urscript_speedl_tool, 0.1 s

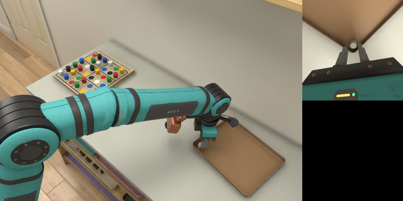R 196 833 578, -1 100 0, 0 0 -100, 30. Camera 886, 0 73 69, 100 0 0

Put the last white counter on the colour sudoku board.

speedl(in_tool([0.000, 0.000, 0.000, 0.00, 0.00, 0.00]), a=5)
rq_move(185)
